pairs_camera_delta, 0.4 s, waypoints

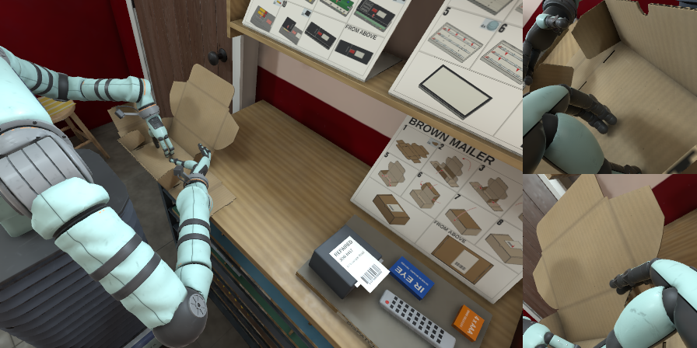R -220 -61 855, -71 -46 54, 71 -45 54, 81, tips 13 -10 103, 17 88 104, 5 90 105. L -334 -82 972, -5 70 71, -73 -51 46, 48, tips 13 -9 104, 18 -70 105, 3 -70 105. Base. Camera 1536, 7 -69 -72

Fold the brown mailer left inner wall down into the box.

R: position x=-20 y=+15 z=-10 rotation rx=-1.6 ry=-1.5 rz=+0.9 thumb thumb_x=+0 thumb_y=+0 thumb_z=+0 index index_x=+0 index_y=-1 index_z=+0 middle middle_x=-1 middle_y=+0 middle_z=+0 | L: position x=+0 y=+6 z=+7 rotation rx=-0.5 ry=+0.3 rz=-0.2 grip=-15 thumb thumb_x=-6 thumb_y=-4 thumb_z=+0 index index_x=+0 index_y=+0 index_z=+0 middle middle_x=+0 middle_y=+1 middle_z=+0 | base forward=+0 left=+0 turn_left=+0.0
